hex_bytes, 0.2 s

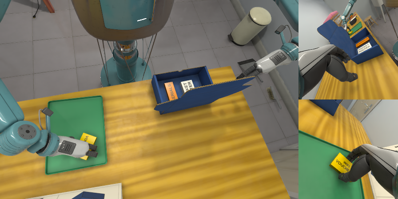R -168 610 9, 2 100 0, 95 -2 -30, 50, tips 15 12 124, 21 77 125, 4 77 125. L 445 486 277, -14 99 -10, 82 17 54, 52, tips 15 -13 124, 21 -80 125, 4 -80 126. Base. Camera 1449, 12 94 32, 99 -12 0

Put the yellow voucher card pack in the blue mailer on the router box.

8028086AA800800800A17800800800800800800800800800800800800800800800766800800800800800800800800800800800800
